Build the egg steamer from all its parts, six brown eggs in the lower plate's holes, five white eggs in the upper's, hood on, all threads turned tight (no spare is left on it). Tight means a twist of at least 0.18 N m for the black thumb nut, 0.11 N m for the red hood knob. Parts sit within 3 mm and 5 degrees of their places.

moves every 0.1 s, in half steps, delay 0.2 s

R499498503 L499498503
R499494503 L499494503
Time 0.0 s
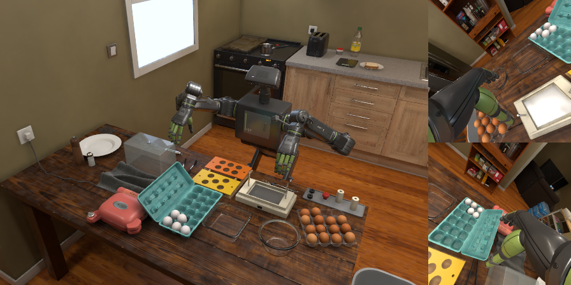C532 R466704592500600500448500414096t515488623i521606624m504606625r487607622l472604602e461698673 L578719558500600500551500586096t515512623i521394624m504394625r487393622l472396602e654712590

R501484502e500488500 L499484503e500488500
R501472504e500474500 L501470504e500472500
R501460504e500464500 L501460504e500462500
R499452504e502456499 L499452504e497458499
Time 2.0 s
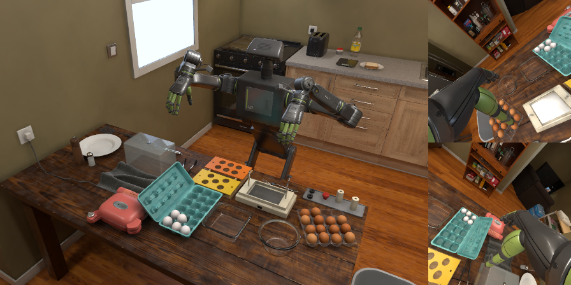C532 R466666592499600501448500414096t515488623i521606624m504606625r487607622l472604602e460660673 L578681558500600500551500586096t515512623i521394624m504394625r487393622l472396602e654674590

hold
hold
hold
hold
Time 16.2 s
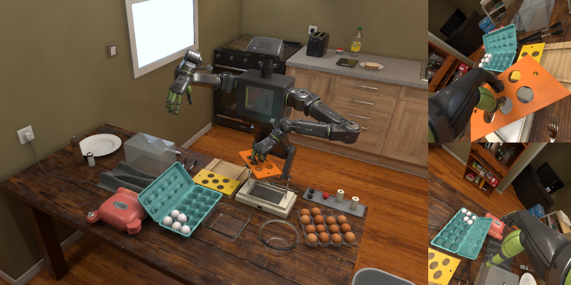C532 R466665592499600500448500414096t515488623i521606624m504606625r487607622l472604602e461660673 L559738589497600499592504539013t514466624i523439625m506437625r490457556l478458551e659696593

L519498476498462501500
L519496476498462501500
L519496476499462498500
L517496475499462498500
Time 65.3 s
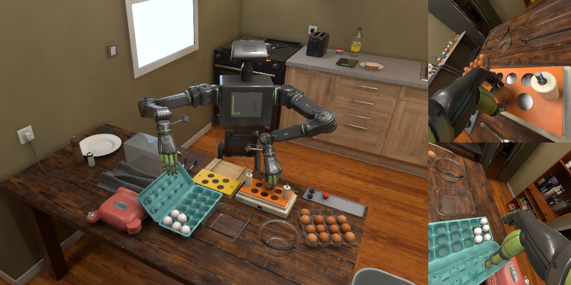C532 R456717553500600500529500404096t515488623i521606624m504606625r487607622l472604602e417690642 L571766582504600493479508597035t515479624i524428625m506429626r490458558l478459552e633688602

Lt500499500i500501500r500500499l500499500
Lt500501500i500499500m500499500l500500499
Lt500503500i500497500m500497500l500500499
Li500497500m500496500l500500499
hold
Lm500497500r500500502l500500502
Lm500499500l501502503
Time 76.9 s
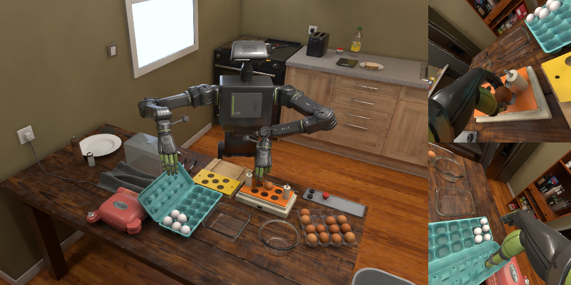C532 R456717553500600500529500404096t515488623i521606624m504606625r487607622l472604602e417691641 L560761588501599486522513597035t515478624i524428625m506428625r490458556l478458551e632684601

L503524503
L501520502499500503500
L501512502
hold
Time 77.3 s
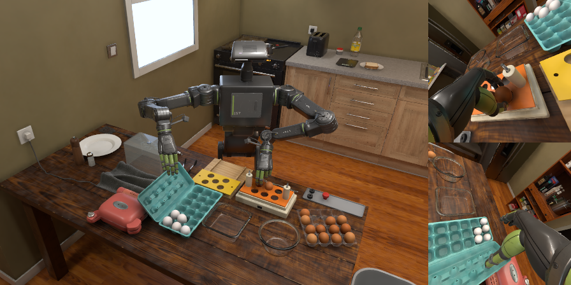C532 R456717553500600500529500404096t515488623i521606624m504606625r487607622l472604602e417691641 L560766589498599486521514597035t515478624i524428625m506428625r490458556l478458551e634689602

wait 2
Lt502487498i499507499m500506499r500499499
Lt502490498i499506499m500504499
Lt502492499i499505499m500503499
Lt501494499i499504499m500503499r500500501
Lt501495499l501501501
Lt501496500i499503500m500502500r500501502l501501502
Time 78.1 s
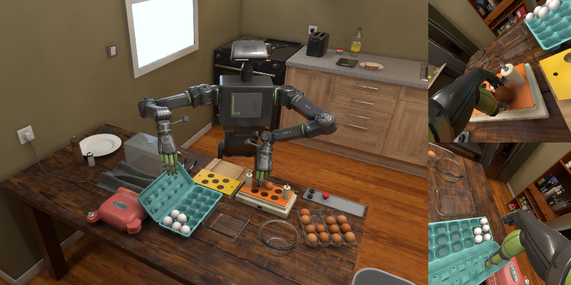C532 R456717553500600500529500404096t515488623i521606624m504606625r487607622l472604602e417691641 L560767588498599486521514597036t515478624i524427625m506427625r490457556l478458551e634690602

Lr500501503
Li500503500l500501502
L503500501t501497500i500502500m500502500
Lt500499500i500501500m500501500r500500499l500500499
Lt500501500i500499500m500499500
Lt500503500i500497500m500497500
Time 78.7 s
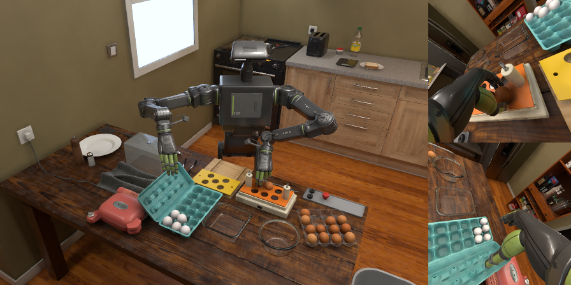C532 R456717553500600500529500404096t515488623i521606624m504606625r487607622l472604602e417691641 L560767588498599486521514597038t515480625i524426626m506427626r490459558l478459553e634690602

Lt500503500i500497500m500497500
hold
L501498502t500502500r500500502l500500502
Lr500502503l500501504
Lr500501506l500501503
hold
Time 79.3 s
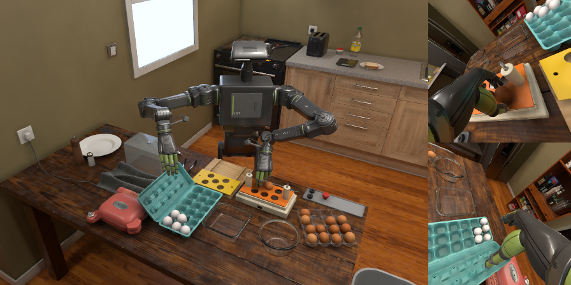C532 R456717553500600500529500404096t515488623i521606624m504606625r487607622l472604602e417691641 L560767588498599486521514597044t515483625i524424626m506424626r490459559l478459554e634690602

Ll500500502
L503496501r500500502
L503492501r500500502
L501482502l500500502e499482498
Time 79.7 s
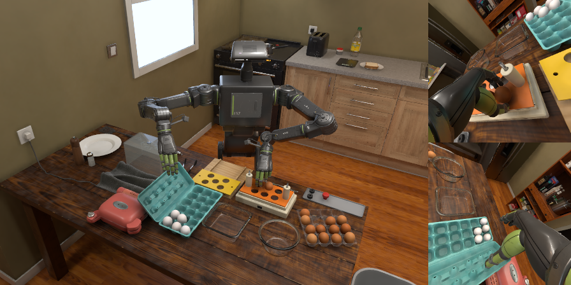C532 R456717553500600500529500404096t515488623i521606624m504606625r487607622l472604602e417691641 L560767588498599486521514597045t515483625i524424626m506424626r490460564l478460557e634690602

L501470504
L503448503l501501502
L506426500e516444509
L515410488503508501500e541424528
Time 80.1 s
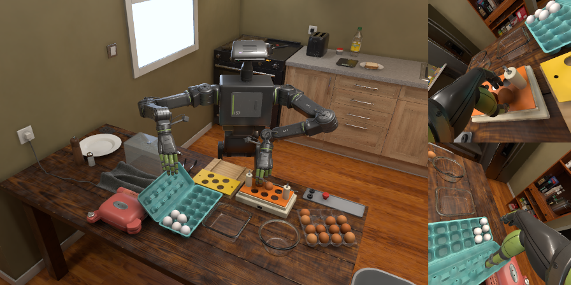C532 R456717553500600500529500404096t515488623i521606624m504606625r487607622l472604602e417690642 L560758588498599486521514597045t515483625i524423626m506424626r490460566l478461559e635685602

L528408478504516501500e568420550
L544428463504526501500e584438571
L554454454505532502500e584460579
L560474447505534502500
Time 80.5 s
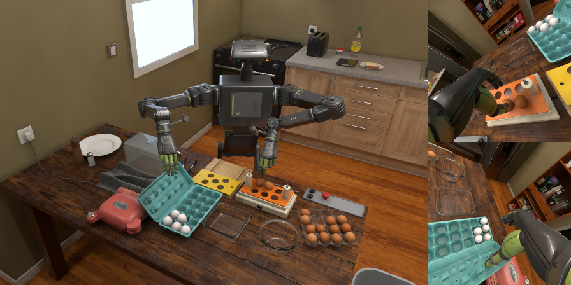C532 R456717553500600500529500404096t515488623i521606624m504606625r487607622l472604602e417690642 L566743584496599489532512594045t515483625i524423626m506424626r490460566l479461560e648670612

L560488447503536503500e558492564
L555496451503534503500e544506548
L554498454503532503500e528510533
L551496457503532503500e515504520
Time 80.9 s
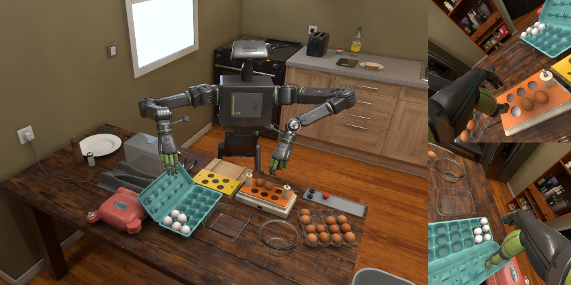C532 R456717553500600500529500404096t515488623i521606624m504606625r487607622l472604602e417691641 L579739571491599494557510582045t515483625i524423626m506424626r490460566l479461560e661667626

L545496459503528503500e510510509
L543498460503528501500e510530503
L547498458504532501500e510550499
L554498454505534502500e502558489
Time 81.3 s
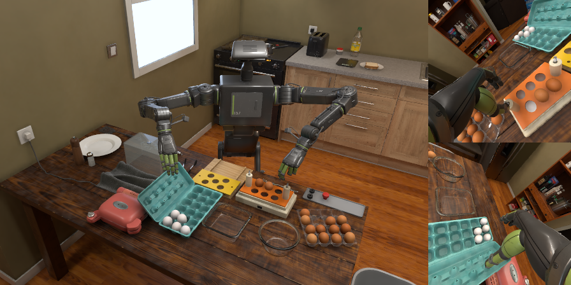C532 R456717553500600500529500404096t515488623i521606624m504606625r487607622l472604602e417690642 L588739563489599498570509570045t515483625i524423626m506424626r490460566l479461560e664670629

L557500451504536505500e490546476
L555506451503536503500e477536464
L554520449503536503500
L551538451503534503500
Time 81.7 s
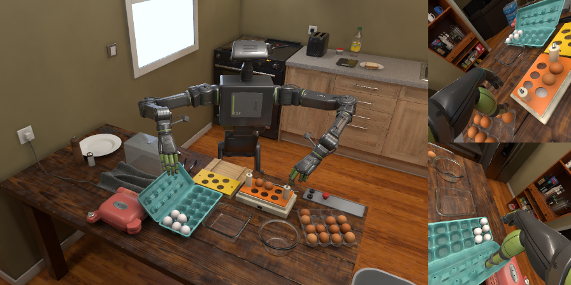C532 R456717553500600500529500404096t515488623i521606624m504606625r487607622l472604602e417691642 L600740552487599505586508551045t515483625i524423626m506424626r490460566l479461560e662681625

L540560463503526501500
L528578476500518500500
L516582490
L506578500500502500500e475536483
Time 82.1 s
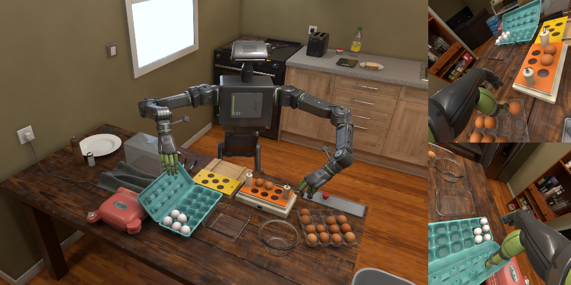C532 R456717553500600500529500404096t515488623i521606624m504606625r487607622l472604602e417691642 L609752544487599510594509533045t515483625i524423626m506424626r490460566l479461560e653691615

L503558501e481526488
L501536502
L501518502
L500502500
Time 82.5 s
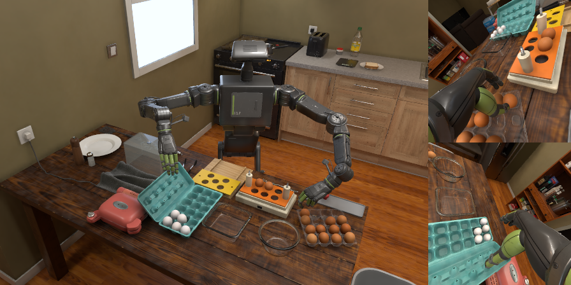C532 R456717553500600500529500404096t515488623i521606624m504606625r487607622l472604602e417691642 L610766544487599511594509532045t515483625i524423626m506424626r490460566l479461560e650697613

hold
hold
L501508504t500502500i500497500m500497500
L501518504
L501528502
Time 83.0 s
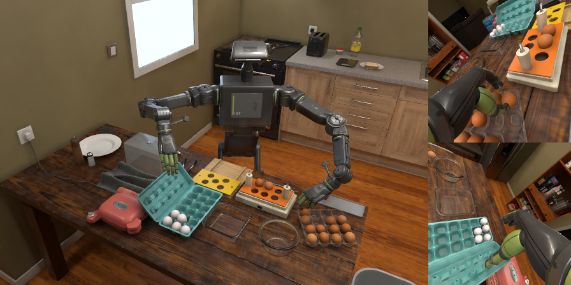C532 R456717553500600500529500404096t515488623i521606624m504606625r487607622l472604602e417691642 L610767544487599510594509532045t515484625i524423626m506423626r490460566l479461560e649698613

L500532500
L501532502
L501524502
L501512504
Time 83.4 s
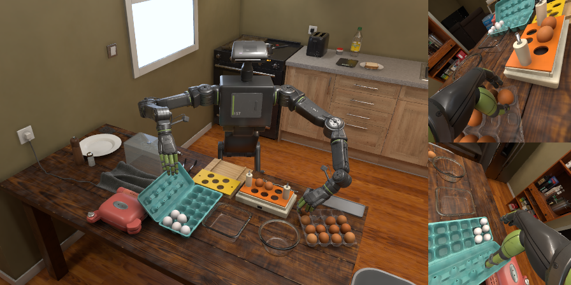C532 R456717553500600500529500404096t515488623i521606624m504606625r487607622l472604602e417691642 L610774544487599511594509532049t515485625i524421626m506421626r490460566l479461560e647703612

hold
hold
L501498502
hold
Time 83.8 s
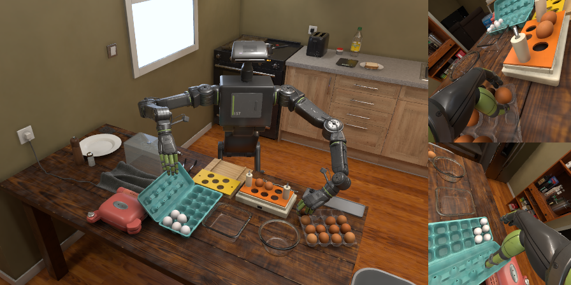C532 R456717553500600500529500404096t515488623i521606624m504606625r487607622l472604602e417691642 L610776544487599510594509532049t515485625i524421626m506421626r490460566l479461560e647704612

Lt500494500i500505500m500506500
hold
Lt500494500i500506500m500506500
Lt500495500i500506500m500506500
Lt500495500i500506500m500506500
Lt500500499i500506499m500501499
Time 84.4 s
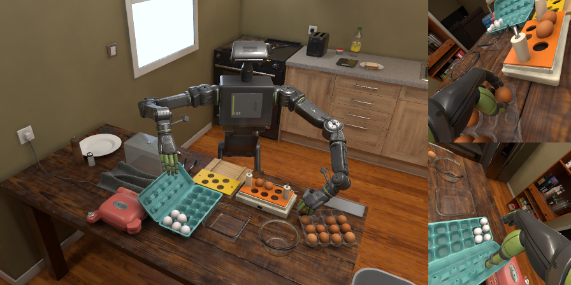C532 R456717553500600500529500404096t515488623i521606624m504606625r487607622l472604602e417691642 L610776544487599510594509532038t515480625i524426626m506427626r490460566l479461560e647704612

Lt500494498i500502499m500503498
Lt501487497i499504499m500505498r500500498l500500498
Lt501482496i499506499m500508498r500500497
Lt501486498i499506499m500506499l501500497
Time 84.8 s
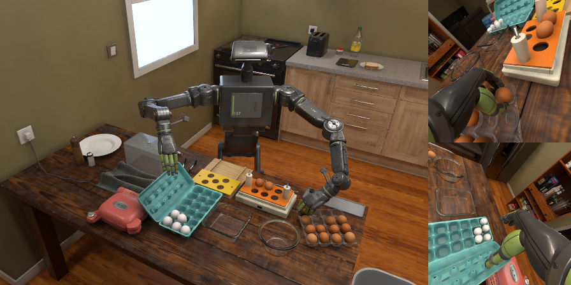C532 R456717553500600500529500404096t515488623i521606624m504606625r487607622l472604602e417691642 L610776544487599510594509532035t515480624i524429625m506429625r490460566l479461559e647704612

Lm500507498r500500497l501499497
Lr500500497
Lt501486497l500500498
Li499507499r500500497l500500498
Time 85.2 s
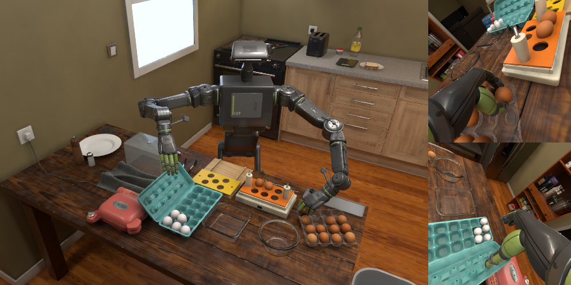C532 R456717553500600500529500404096t515488623i521606624m504606625r487607622l472604602e417691642 L610776544487599510594509532034t515478624i524429626m506429626r490460562l479460556e647704612

Ll500500498
Lt501485497m500508498r500499497l500499498
Li499507498l500499498
L499498503
Lt501484496r499499499
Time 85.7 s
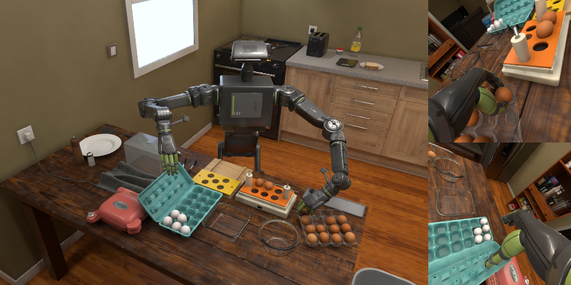C532 R456717553500600500529500404096t515488623i521606624m504606625r487607622l472604602e417691642 L610776544487599510594509532033t515478625i524429626m507429626r491459558l479459552e647704612

Li499507498r499499499l500499499
hold
Lt501483496i499508498m499509497r500499499
L499496503
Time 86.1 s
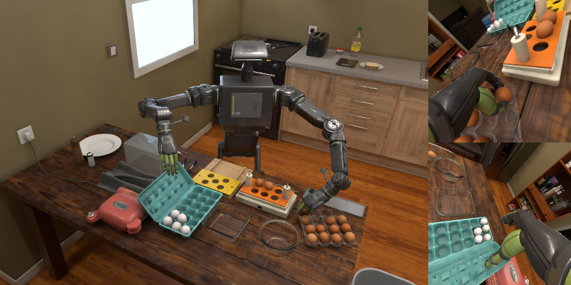C532 R456717553500600500529500404096t515488623i521606624m504606625r487607622l472604602e417691642 L610776544487599510594509532033t515478624i524429625m507429626r490458557l478458551e647704612

L498488505r500499499
L498474507
L499456504
L501442502e511464502
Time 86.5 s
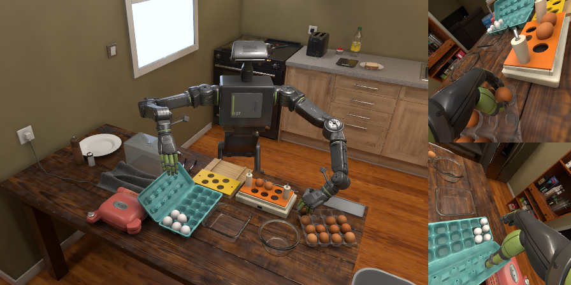C532 R456717553500600500529500404096t515488623i521606624m504606625r487607622l472604602e417691642 L609774544487599510594509532033t515478624i524429625m506429625r490458556l478458551e648702613

L501434502500502500500
L501430502
L499432504500500500500
L501428504
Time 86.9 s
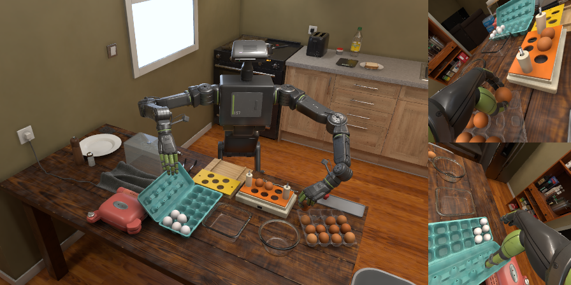C532 R456717553500600500529500404096t515488623i521606624m504606625r487607622l472604602e417690642 L609761544488599510595509531033t515478624i524429625m506429625r490457556l478458551e651695614

L498428507
L493424511499500498500e513458508
L481422526497498497500e522452520
L466424543494494496500e533454535
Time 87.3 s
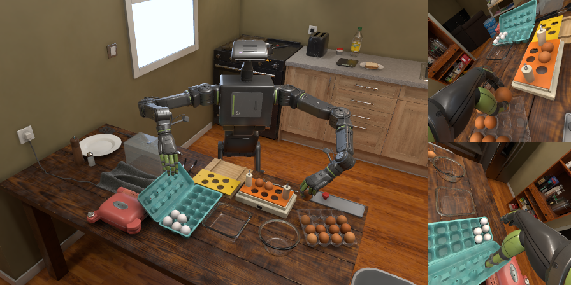C532 R456717553500600500529500404096t515488623i521606624m504606625r487607622l472604602e417690642 L608743546488599509595508532033t515478624i524429625m506429625r490457556l478458551e655687617

L451438561494494494500e533460539
Re501500497 L439456576493492492500e531466542
L432476585490490491500e526468540
L429486584489492491500
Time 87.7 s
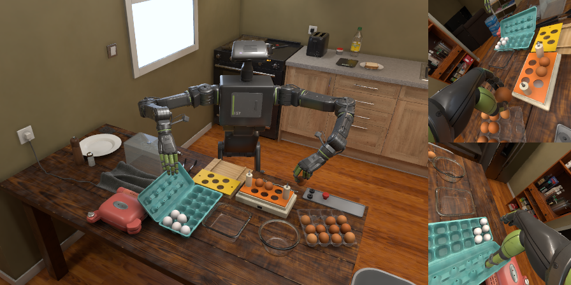C532 R456717553500600500529500404096t515488623i521606624m504606625r487607622l472604602e417691642 L599733557493600505593505536033t515478624i524429625m506429625r490457556l478458551e662678625

L436520579491492493500
L445548568494492494500
L465572546497496497500
L483582523e492518484
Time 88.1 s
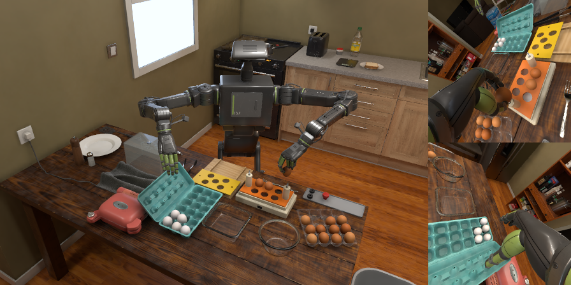C532 R456717553500600500529500404096t515488623i521606624m504606625r487607622l472604602e417690642 L585736573499600497591502541033t515478624i524429625m506429625r490457556l478458551e664674630

L495586510
L499580504
L501558502
L501536502
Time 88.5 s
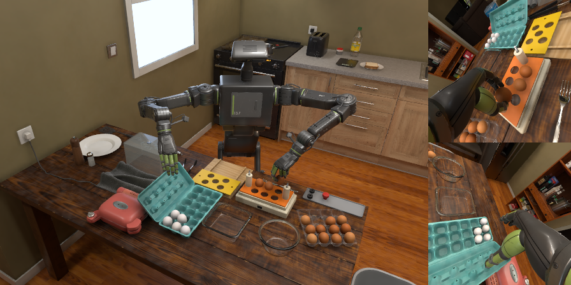C532 R456717553500600500529500404096t515488623i521606624m504606625r487607622l472604602e417690642 L582754575499600497591502542033t515478624i524429625m506429625r490457556l478458551e663679626

L501516502
L501502502498498501500
hold
hold
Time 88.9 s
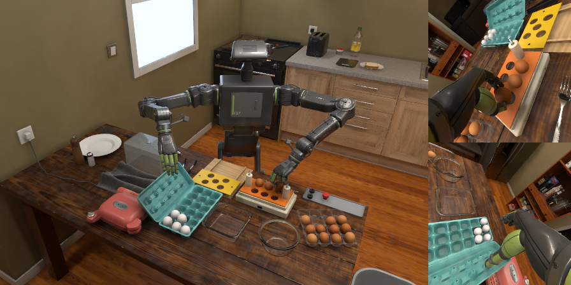C532 R456717553500600500529500404096t515488623i521606624m504606625r487607622l472604602e417690642 L582760575499600496591502542033t515478624i524429625m506429625r490457556l478458551e662681625

L503506503499500498500
L503516503497500499500
L501524502497500499500
L501524502e492502490
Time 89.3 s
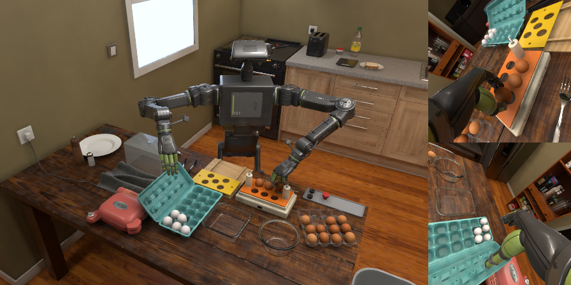C532 R456717553500600500529500404096t515488623i521606624m504606625r487607622l472604602e417690642 L583761575500600495591502542033t515478624i524429625m506429625r490457556l478458551e662682625

L501518502e495502493
L501512502e496504495
hold
Lt500482496
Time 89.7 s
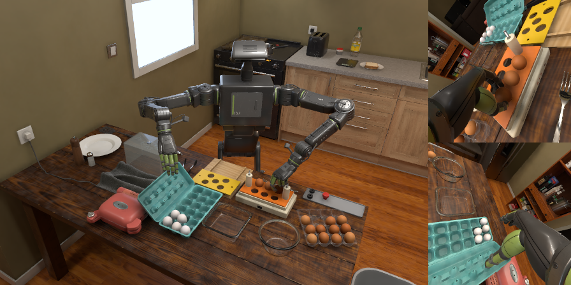C532 R456717553500600500529500404096t515488623i521606624m504606625r487607622l472604602e417690642 L582766575500600495591502542033t515478624i524429625m506429625r490457556l478458551e661683623

hold
hold
L503500501t500486497i499506499m501506498
Lt500489498i499505500m501505499
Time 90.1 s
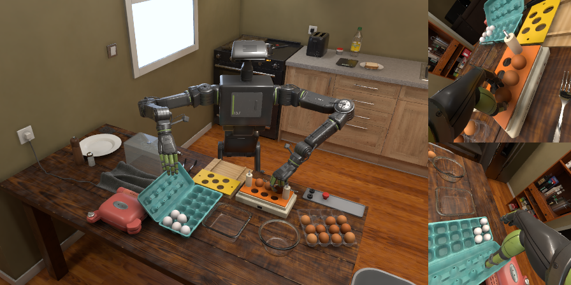C532 R456717553500600500529500404096t515488623i521606624m504606625r487607622l472604602e417690642 L582766575500600495591502542033t515478624i524430625m506429625r490457556l478458551e661683623

Lt500492498i499504499m501504499
Lt500493498i499503499m500504499
Lt500494499m500503499r500500501l500500501
Lt500495499r500500502l501501502
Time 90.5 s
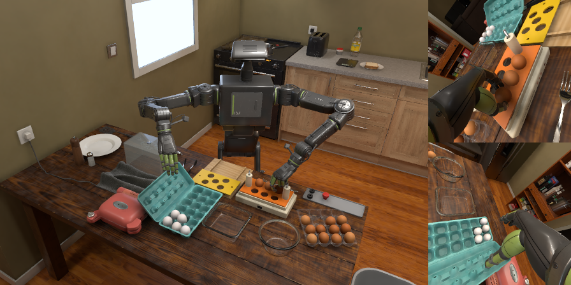C532 R456717553500600500529500404096t515488623i521606624m504606625r487607622l472604602e417690642 L582766575500600495591502542034t514478624i524429625m507428626r490457556l478458551e661683623

Li500503500r500501503
Lt500496500i500502500r500501503l501501502
Lt500497500m500502500
Lt500499500i500501500m500501500r500499499l499500500
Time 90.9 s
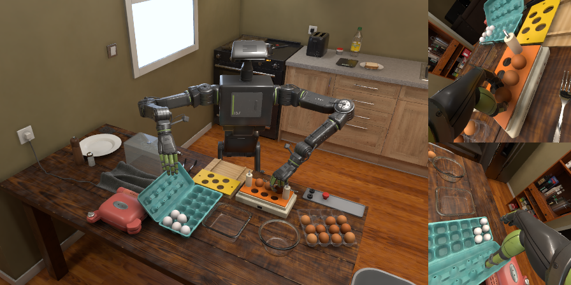C532 R456717553500600500529500404096t515488623i521606624m504606625r487607622l472604602e417690642 L583766575500600495591502542035t514478624i524429625m507428625r490458559l479459553e661683623

Lt500501500i500499500m500499500r500500498l500499499
Lt500503500i500497500m500497500r500500498
Lt500503500i499497500m500497500r500500499
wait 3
Ll500501500
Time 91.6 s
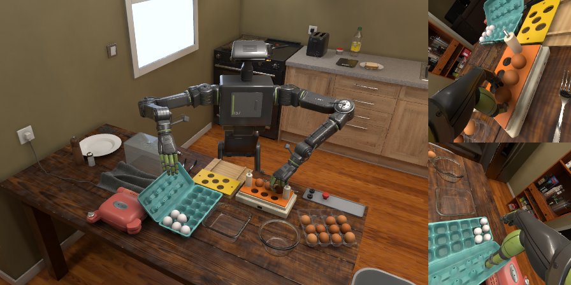C532 R456717553500600500529500404096t515488623i521606624m504606625r487607622l472604602e417690642 L583766575501600495591502542042t515482624i523425625m507424626r490458558l478459553e661683623

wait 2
L501496502
L501492502
L501484502m500499500r500500501
L501470502r500501504l501501502
L501446502i501499500l501502503
L501424502l500501505
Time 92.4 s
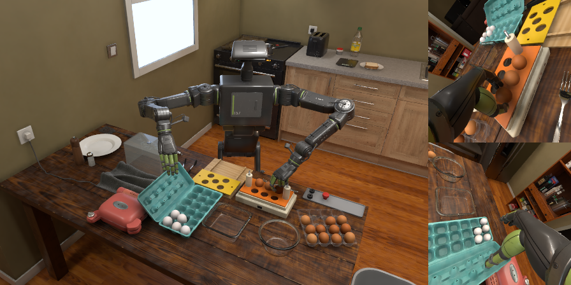C532 R456717553500600500529500404096t515488623i521606624m504606625r487607622l472604602e417690642 L583764575500600495591502542042t515482624i523425625m507424626r490458558l478459553e661682624

L505410496498494501500r500500502
L511408488496488501500r500500502e507462519
L517426475496478501500l501500502e508466518
L521452468494470502500r500500502
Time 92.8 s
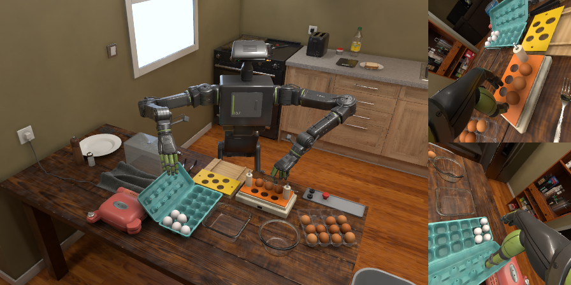C532 R456717553500600500529500404096t515488623i521606624m504606625r487607622l472604602e417690642 L583747574500600494589503545043t515482624i524424625m507424626r490459562l478461557e664675629

L523474462492466503500r500500502
L525486462492464503500l500500501
L525498462494464502500r500500502
L523502462492464501500r500501501
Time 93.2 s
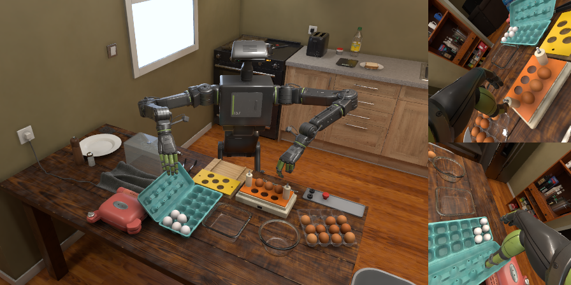C532 R456717553500600500529500404096t515488623i521606624m504606625r487607622l472604602e417690642 L588738567500599489577507563043t515482624i524424625m507424626r490459564l479461559e665673631

L521506463492466501500
L523508462492466503500
L525508462492464503500
L524508464492464503500
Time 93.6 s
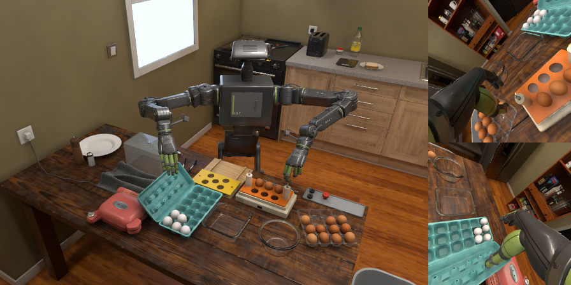C532 R456717553500600500529500404096t515488623i521606624m504606625r487607622l472604602e417690642 L593739558503599485558511581043t515482624i524424625m507424626r490460566l479461560e664675629

L521508463492464503500e490510482
L523510462492464503500e484508478
L523512462492466501500
L523516462492466501500
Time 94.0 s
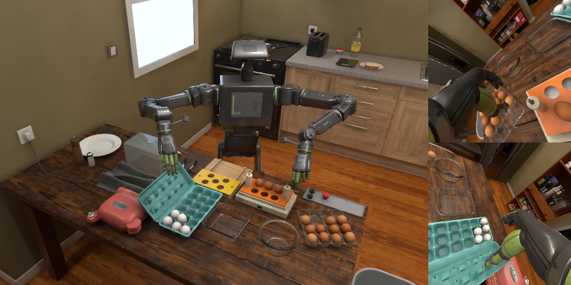C532 R456717553500600500529500404096t515488623i521606624m504606625r487607622l472604602e417690642 L598741549506598481534516593043t515482624i524424625m507424626r490460566l479461560e662677626

L523520462492464503500
L524530464492464503500
L522546465492466503500
L521562468494470502500
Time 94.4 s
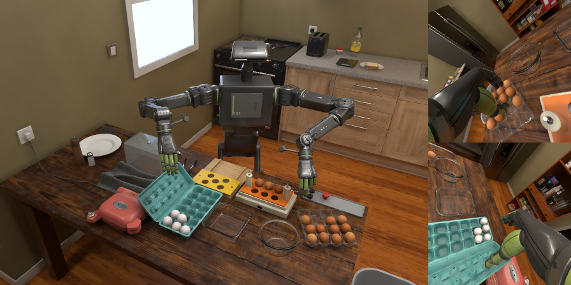C532 R456717553500600500529500404096t515488623i521606624m504606625r487607622l472604602e417690642 L603746541510597477508522597043t515482624i524424625m507424626r490460566l479461560e658682620

L514572478496478501500e472542474
L507572489496488499500e473536478
L503556497
L503536501
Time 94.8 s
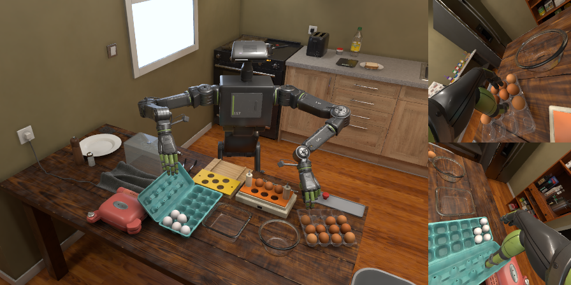C532 R456717553500600500529500404096t515488623i521606624m504606625r487607622l472604602e417690642 L607760534513596476489525596043t515482624i524424625m507424626r490460566l479461560e652691615

L501514504
hold
hold
hold
